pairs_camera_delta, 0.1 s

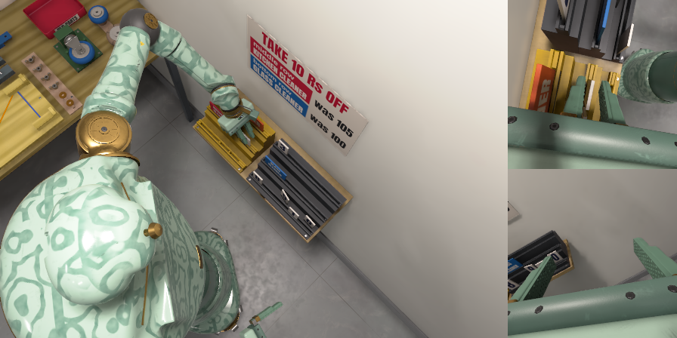R 91 413 1078, 80 -41 44, 49 87 -9, 110. L -20 -103 1332, 32 59 74, -72 66 -21, 21. Base. Camera 1373, 0 -30 -95

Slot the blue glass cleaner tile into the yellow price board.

R: position x=+0 y=+0 z=+0 | L: position x=+26 y=+24 z=-21 rotation rx=-5.0 ry=+4.3 rz=-1.4 | base forward=+0 left=+0 turn_left=+0.0
